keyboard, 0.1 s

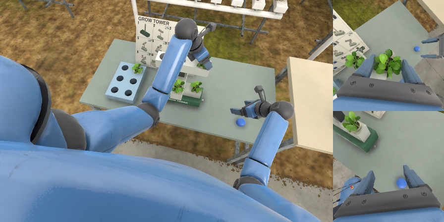R 373 731 379, -26 83 50, 89 0 47, 80. L 169 559 526, 47 85 23, 44 0 -90, 73. Base. Camera 891, 0 90 44, 100 0 0

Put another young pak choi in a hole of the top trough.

L> z13
